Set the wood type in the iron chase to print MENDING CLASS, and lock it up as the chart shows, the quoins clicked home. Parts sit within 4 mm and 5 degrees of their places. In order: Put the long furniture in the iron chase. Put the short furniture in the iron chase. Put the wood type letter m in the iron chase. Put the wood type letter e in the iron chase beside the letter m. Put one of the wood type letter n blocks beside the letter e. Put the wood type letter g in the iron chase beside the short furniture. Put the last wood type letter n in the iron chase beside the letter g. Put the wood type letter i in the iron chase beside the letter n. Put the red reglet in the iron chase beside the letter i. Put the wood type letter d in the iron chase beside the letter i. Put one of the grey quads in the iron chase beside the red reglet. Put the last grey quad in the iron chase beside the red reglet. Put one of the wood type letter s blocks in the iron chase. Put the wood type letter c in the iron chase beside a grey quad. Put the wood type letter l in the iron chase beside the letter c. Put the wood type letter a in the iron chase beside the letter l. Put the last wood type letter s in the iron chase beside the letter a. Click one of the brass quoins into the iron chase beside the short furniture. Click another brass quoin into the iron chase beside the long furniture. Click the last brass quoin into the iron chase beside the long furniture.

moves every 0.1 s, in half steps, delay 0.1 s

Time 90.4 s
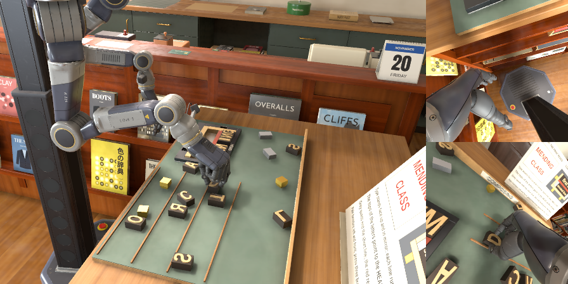C531 R508652452502600499596497471012t515527624i515564626m507544564r490541557l479540552e408626471 L439664554447583481416446501096t515512623i521394624m504394625r487393622l472396602e367604562

hold
Rt501506499i501494499
R498500500t500499500i500499500m500499501r501500500l500499500
Rt500498500i500501500
R498496502t500497500i500502500
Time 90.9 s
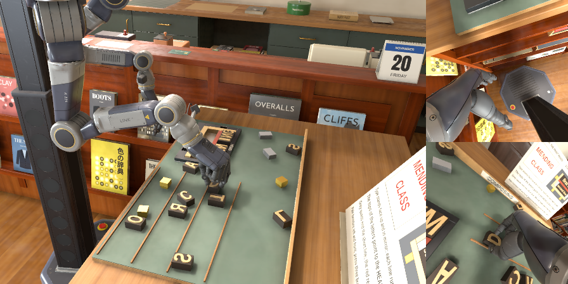C531 R508653452503600499596497471014t515526624i515565626m507544563r490542556l478540551e408626472 L439664554447583481416446501096t515512623i521394624m504394625r487393622l472396602e367604562

R498480502t500497500i500504500
R498462500t500493500i500509500m500500502r500499502l501500502
R498462500498490500500t500490500i500513500m500500506r500497503l501499503
R498470502496478500500t500492500i500510499m500499507r499499506l501499506
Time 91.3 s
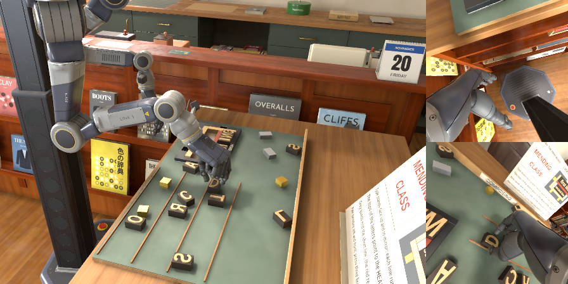C531 R507647452503600498596497472022t515521624i515571626m507544565r491541558l479540552e410626468 L439664554447583481416446501096t515512623i521394624m504394625r487393622l472396602e367604562

R498478502494458502500m500500506e510498470
R498486502490440502500m500500505r500500503e509496460
R498492500488430500500r500500502l500500502
R498494502488426498500r500500502l500500502
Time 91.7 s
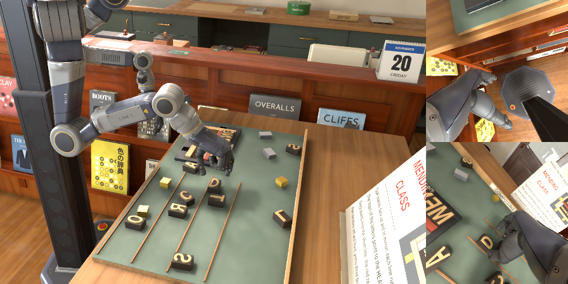C531 R507643452503600493600497508032t515514624i515579625m507543573r490540563l479539557e412626461 L439664554447583481416446501096t515512623i521394624m504394625r487393622l472396602e367604562

R498496502490426496500r500500502
R496498502490426494500r500500502
R496500502490426492500
R496504500492426490500
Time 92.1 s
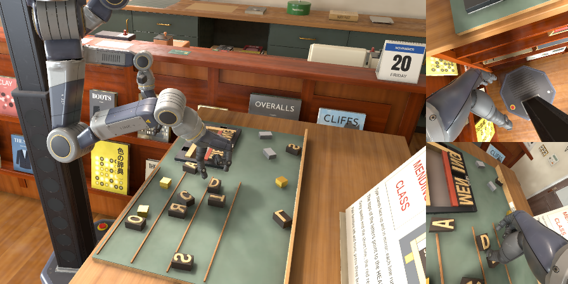C531 R507643452512599489579498561032t515514624i515579625m507543574r490540565l479539559e414623450 L439664554447583481416446501096t515512623i521394624m504394625r487393622l472396602e367604562

R496508500494428490500
R496510500494432490500e517478444
R496516500496450492500
R498520500498470496500
